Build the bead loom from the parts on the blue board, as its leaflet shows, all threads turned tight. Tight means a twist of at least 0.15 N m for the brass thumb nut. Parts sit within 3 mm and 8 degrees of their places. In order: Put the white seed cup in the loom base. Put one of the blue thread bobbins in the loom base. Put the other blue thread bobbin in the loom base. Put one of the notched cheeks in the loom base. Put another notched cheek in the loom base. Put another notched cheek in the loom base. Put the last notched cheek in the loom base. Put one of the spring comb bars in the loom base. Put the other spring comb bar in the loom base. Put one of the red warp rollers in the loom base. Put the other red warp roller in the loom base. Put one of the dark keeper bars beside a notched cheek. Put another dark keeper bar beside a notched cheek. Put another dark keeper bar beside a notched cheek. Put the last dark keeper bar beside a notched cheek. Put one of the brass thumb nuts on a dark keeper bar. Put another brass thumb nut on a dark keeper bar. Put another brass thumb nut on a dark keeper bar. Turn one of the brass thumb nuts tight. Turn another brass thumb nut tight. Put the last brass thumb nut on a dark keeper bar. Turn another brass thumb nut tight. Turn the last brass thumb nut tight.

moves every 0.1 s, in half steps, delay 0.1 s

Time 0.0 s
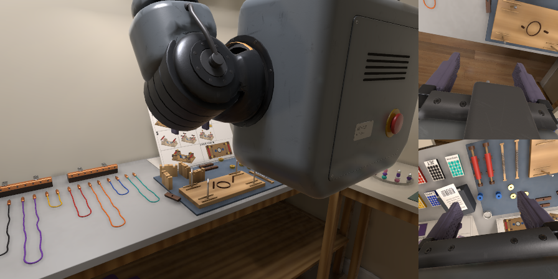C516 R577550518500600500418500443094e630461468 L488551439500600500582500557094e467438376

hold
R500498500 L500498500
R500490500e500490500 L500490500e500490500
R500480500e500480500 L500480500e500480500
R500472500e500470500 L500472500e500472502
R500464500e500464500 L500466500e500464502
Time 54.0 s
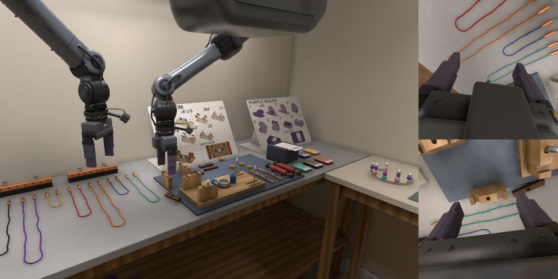C516 R464597476500600500550500413091e517485505 L416580449500600500517500599094e385457407

hold
R500524498
R500548498500500500493
R500552496
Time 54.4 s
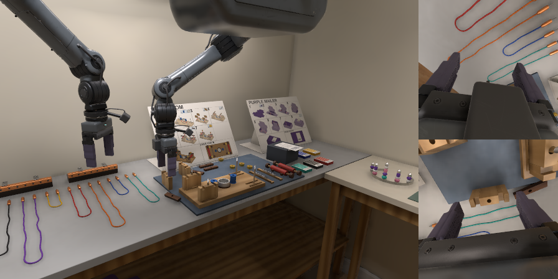C516 R464603476500600500550500413091e517488502 L416580449500600500517500599094e385457407

R500542500
R500524502
hold
R500500500500500500493
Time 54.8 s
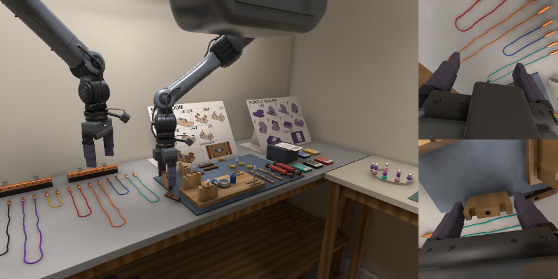C516 R464609476500600500550500413084e516492499 L416579449500600500517500599094e385457407

hold
R500500500500500500493
hold
R500500502500500500493
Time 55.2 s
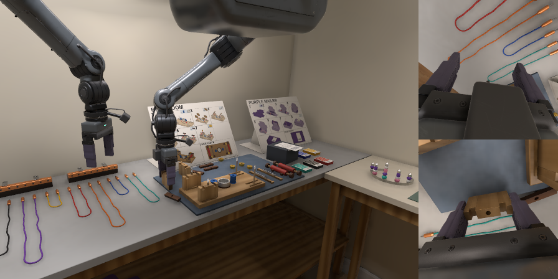C516 R464608476500600500550500413071e516492499 L416580449500600500517500599094e385457407

hold
hold
R504474500500506500500e503482516
R510450503500514500500
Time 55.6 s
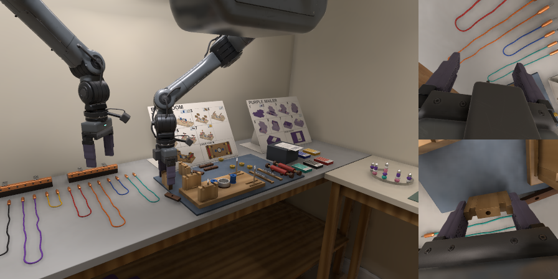C516 R464606476500600500548500412070e517490501 L416580449500600500517500599094e385457406

R525442510500524500500
R545444512500532500500
R555452515500538500500
R557462517500538498500
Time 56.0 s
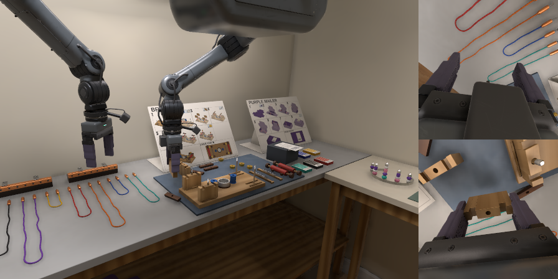C516 R472594479499600500527500404070e527486511 L416580449500600500517500599094e385457406

R559470515498538498500e555488535
R559474515500538500500
R559478517500538500500
R557480515500538500500
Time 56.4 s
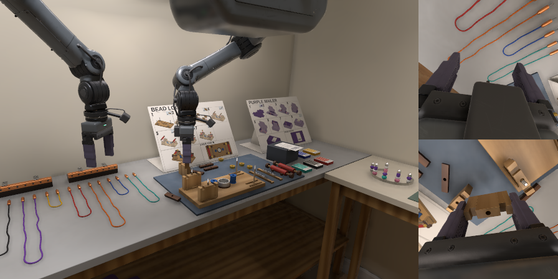C516 R485588483500600500497500400070e540484518 L416580449500600500517500599094e385457406

R559480515500538500500
R559482515498538500500
R557484517498538500500
R559486517500538498500e559488513
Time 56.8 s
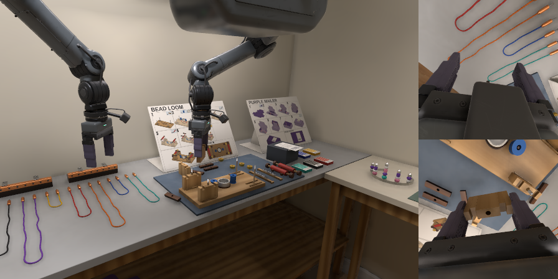C516 R498584486499600500468499405070e555483522 L416579449500600500517500599094e385457406

R559486517500538498500e559486511
R561486518500538500500e566486508
R563488518500538500500
R565488518500538500500
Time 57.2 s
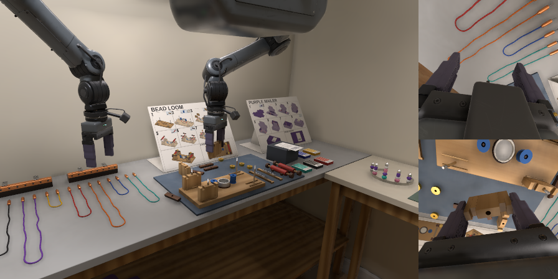C516 R512581490500600500442500419070e570480524 L416580449500600500517500599094e385457406

R568488520500538500500
R570490521500536500500
R565496518500532500500
R553504515500526500500
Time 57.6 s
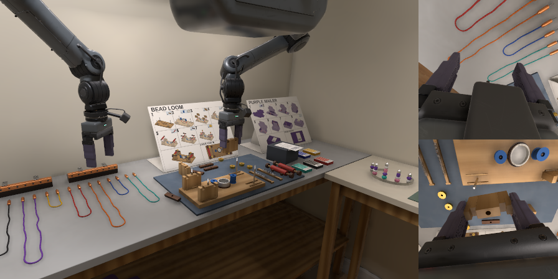C516 R527579494500600500422500438070e587476523 L416580449500600500517500599094e385457406

R529518509500514500500
R510528503e502504498
R500520500500500500500
R500506502
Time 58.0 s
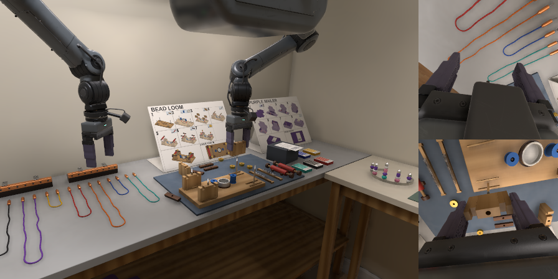C516 R531583496500600500418500443070e591476522 L416579449500600500517500599094e385457407

hold
hold
R500508500
R500514500500502500500
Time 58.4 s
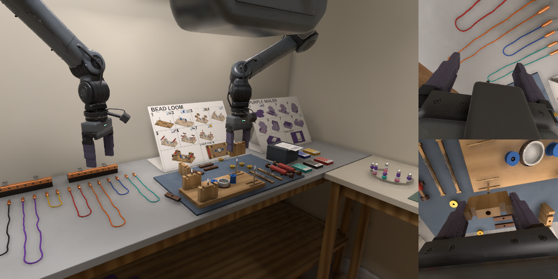C516 R531584496500600500418500443070e591477522 L416579449500600500517500599094e385457407

R500514498
R500512500
R500510500
R500508500
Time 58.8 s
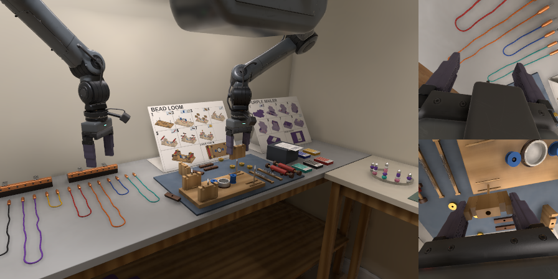C516 R531587495500600500417500444070e590478521 L416580449500600500517500599094e385457407

R500506500
hold
hold
hold
R500520500
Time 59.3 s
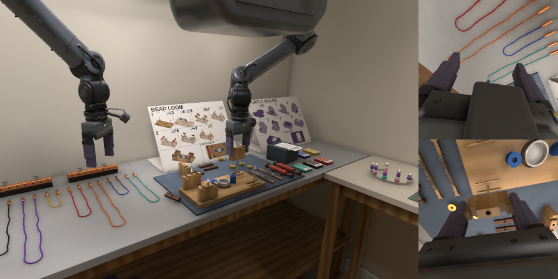C516 R531587495500600500417500444070e590478521 L416580449500600500517500599094e385457407

R500542500
R500556498
R500560500
R500552500
